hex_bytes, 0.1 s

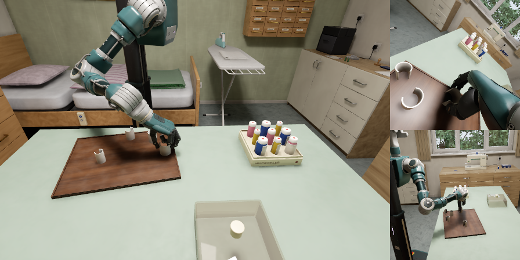R -101 441 587, 0 100 0, 99 0 17, 36, tips 15 20 124, 24 71 125, 6 72 125, -10 40 66, -22 39 60. Base. Camera 487, 1 54 84, 100 -3 0

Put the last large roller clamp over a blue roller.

7F68037E9800800800C9D7F77D780A80180D7FE800812807800800800800800800800800800
